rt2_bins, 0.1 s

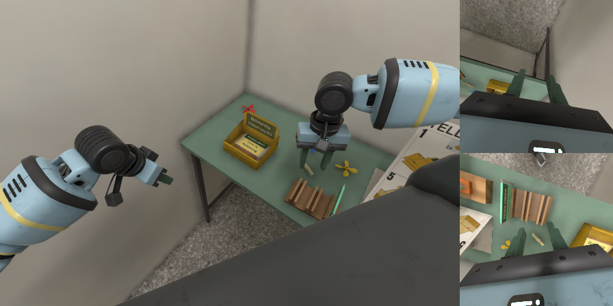R 379 -362 141, -14 0 -99, 50 86 -7, 44. L 508 33 114, 24 -32 -92, 79 61 -1, 44. Base. Head -21 50. Camera 136 -28 594, 61 -23 -76, -36 -93 0

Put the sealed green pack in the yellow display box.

0 110 120 130 133 127 106 152 128 128 128 128 128 128 153 128 128 128 128 128
